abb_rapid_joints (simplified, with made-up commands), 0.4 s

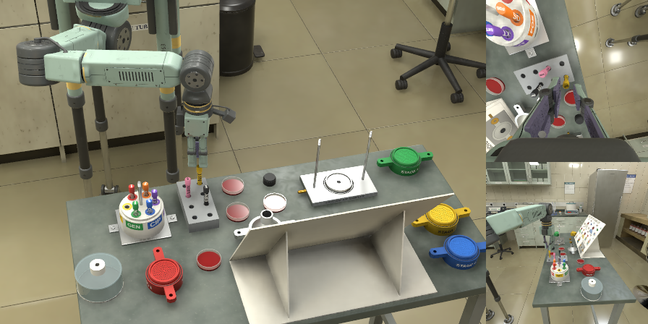R joints 19 111 -81 104 -67 93 -3, 603 278 118, 0 0 -100, -100 0 0, 23. Torso joints 577. Camera 1940 405 1317, -74 -1 -67, -4 100 2
MoveAbsJ [19.4,111.3,-80.9,104.1,-67.1,93.3,-2.7], v10, fine, tool0;
g_MoveTo 22.6;
Set_torso [576.6];

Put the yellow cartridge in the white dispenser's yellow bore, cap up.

MoveAbsJ [19.6,110.5,-81.3,104.6,-67.7,92.6,-2.7], v10, fine, tool0;
